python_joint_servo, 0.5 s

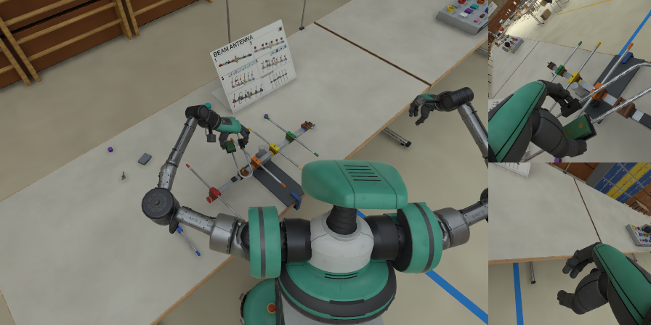R joints 118 77 -80 96 83 -76 19, 578 -405 239, 0 0 -100, 100 1 0, 28, tips 15 25 124, 24 68 125, 6 69 125, -10 40 66, -21 39 59. L joints 110 73 -81 96 124 -76 -52, 525 280 186, 2 -6 -100, -28 96 -6, 66, tips 15 -6 125, 24 -87 125, 6 -87 125, -10 -42 56, -22 -42 51. Torso joints 132. Base. Camera -271 251 1157, 59 0 -81, -3 -100 -2
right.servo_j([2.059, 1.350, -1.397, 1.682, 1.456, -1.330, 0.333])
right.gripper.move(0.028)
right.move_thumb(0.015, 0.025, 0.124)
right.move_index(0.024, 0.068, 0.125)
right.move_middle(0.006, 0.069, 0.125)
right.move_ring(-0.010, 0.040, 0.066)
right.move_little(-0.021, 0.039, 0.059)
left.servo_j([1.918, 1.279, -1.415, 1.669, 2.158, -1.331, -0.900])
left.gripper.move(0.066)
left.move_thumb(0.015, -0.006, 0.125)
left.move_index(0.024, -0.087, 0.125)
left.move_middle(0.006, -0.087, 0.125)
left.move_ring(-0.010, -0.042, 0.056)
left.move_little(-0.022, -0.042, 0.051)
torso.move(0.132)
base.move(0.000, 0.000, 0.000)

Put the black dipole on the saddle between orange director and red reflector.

right.servo_j([2.060, 1.348, -1.397, 1.684, 1.454, -1.332, 0.336])
right.gripper.move(0.029)
right.move_index(0.024, 0.068, 0.126)
right.move_middle(0.006, 0.068, 0.125)
right.move_little(-0.021, 0.040, 0.059)
left.servo_j([1.918, 1.281, -1.415, 1.668, 2.159, -1.333, -0.902])
left.gripper.move(0.051)
left.move_thumb(0.017, -0.038, 0.120)
left.move_index(0.023, -0.072, 0.124)
left.move_middle(0.006, -0.071, 0.122)
left.move_ring(-0.011, -0.042, 0.057)
left.move_little(-0.021, -0.041, 0.051)
base.move(0.038, -0.126, 0.283)
